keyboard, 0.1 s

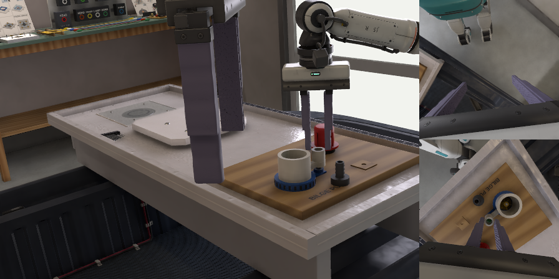R 192 384 1058, 0 100 0, -98 0 21, 28. L -3 167 488, 0 100 0, -18 0 -98, 128. Base. Camera 1250, -3 32 95, 100 9 0

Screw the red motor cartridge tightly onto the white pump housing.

R> d1 r8 w4
